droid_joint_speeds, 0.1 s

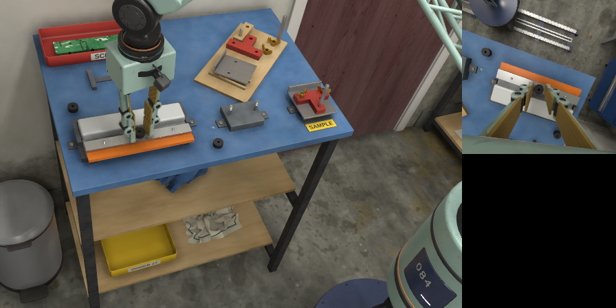R joints 39 44 95 0 41 -140, 671 -521 950, -1 0 -100, 98 19 -1, 34. Torso joints 154. Camera 911 261 1869, -35 -54 -76, -91 37 15

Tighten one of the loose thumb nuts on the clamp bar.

[0.00, 0.01, 0.00, -0.01, 0.00, -1.18, 0.81, 0.000]
